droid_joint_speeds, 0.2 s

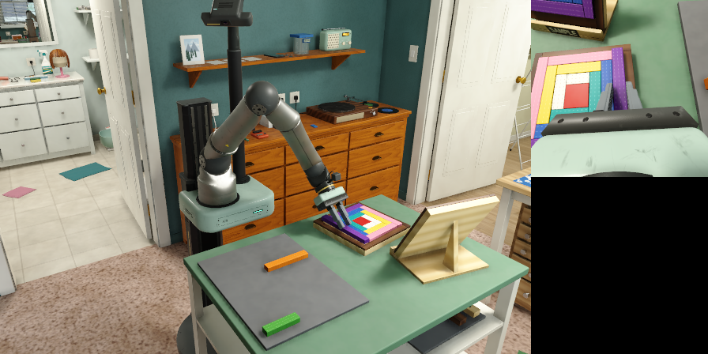R joints -3 42 53 134 62 -60 138, 433 287 56, 71 8 -70, 11 -99 0, 23. Torso joints 537. Base. Camera 1396 -595 783, -79 47 -40, 52 86 -2

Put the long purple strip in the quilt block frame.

[-0.09, 0.08, -0.07, 0.02, -0.15, -0.17, 0.13, 0.89, 0.000, 0.000, 0.000, 0.00]
